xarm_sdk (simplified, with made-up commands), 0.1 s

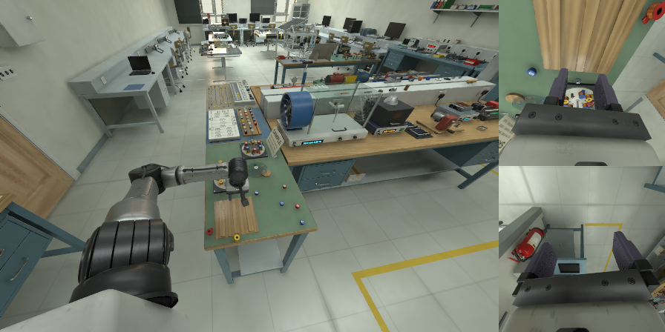R 363 -514 478, 0 0 -100, 0 100 0, 94. L 291 516 121, -10 5 -99, -98 19 11, 44. Base. Head 69 45. Camera 189 76 751, 25 67 -70, 93 -36 0
right.set_servo_cartesian([363.2, -513.7, 478.3, -180.0, 0.0, -180.0])
right.set_gripper_position(850)
left.set_servo_cartesian([291.2, 515.8, 120.7, 173.8, 1.7, -101.3])
left.set_gripper_position(400)
base.move(0.0, 0.0, 0.0)
head.move(69.1, 44.6)

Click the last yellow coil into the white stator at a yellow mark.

right.set_servo_cartesian([363.1, -513.6, 478.4, -179.9, 0.0, -180.0])
left.set_servo_cartesian([272.7, 451.4, 111.2, 171.9, 1.5, -107.6])
base.move(0.2, 0.0, 0.0)
